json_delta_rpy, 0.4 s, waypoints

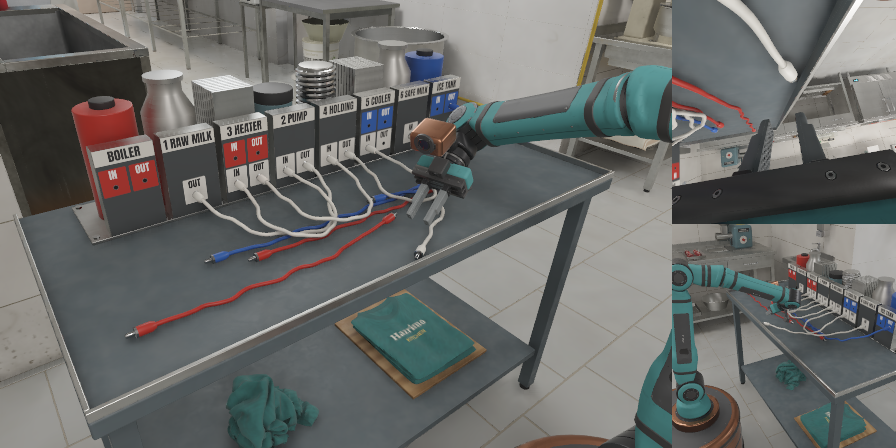R 499 271 82, -50 63 -59, -78 -62 0, 28. Camera -300 641 568, 84 -21 -51, -23 -97 2

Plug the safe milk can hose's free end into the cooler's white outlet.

{"arm": {"position": {"x": -15.3, "y": -1.0, "z": -58.4}, "rotation": {"roll": -1.5, "pitch": -0.6, "yaw": 13.7}}}
